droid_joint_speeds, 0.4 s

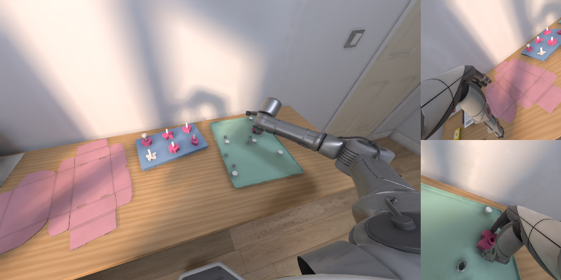R joints 38 57 -46 89 33 -68 69, 721 -450 23, 0 0 -100, 88 -47 0, 24, tips 13 19 134, 17 73 136, 7 47 76, -11 44 68. L joints -31 79 62 139 89 -86 33, 380 500 325, 0 0 -100, -100 0 0, 104, tips 9 10 133, 25 -112 135, 7 -113 135, -11 -113 131. Torso joints 654. Base. Head -15 44. Camera 133 -21 596, 69 -18 -70, -26 -97 0

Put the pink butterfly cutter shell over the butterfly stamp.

[0.14, 0.23, 0.00, 0.32, 0.36, 0.05, -0.40, 0.91, 0.000, 0.000, 0.000, 0.000, 0.000, 0.000, 0.000, 0.000, -0.010, 0.000, 0.003, -0.010, 0.00, 0.00, 0.00, 0.00, 0.00, 0.00, 0.00, 0.00, 0.000, 0.000, 0.000, 0.000, 0.000, 0.000, 0.000, 0.000, 0.000, 0.000, 0.000, 0.000, -0.001, 0.000, 0.000, 0.000, 0.00, 0.00]
